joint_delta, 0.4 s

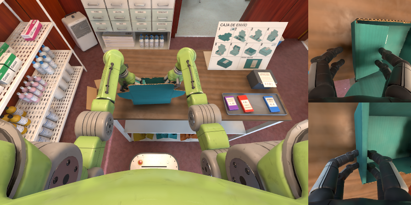R joints -5 5 58 33 52 -118 -46, 568 -99 47, 0 21 -98, -4 98 21, 3, tips 18 -7 145, 18 12 146, -18 12 145, -18 -7 145. L joints -2 -11 85 21 51 -115 134, 528 125 70, 0 -23 -97, 4 -97 23, 86, tips 18 53 146, 18 -49 147, -18 -48 147, -18 50 147. Torso joints 734. Base. Head 0 63. Camera 94 1 741, 46 0 -89, 0 -100 0

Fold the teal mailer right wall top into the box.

R502496489502493511492497t500522488i500465479m500467482r500530481 L493506475504472524490499t500498501i500498500m500498500r500505500 B500500500
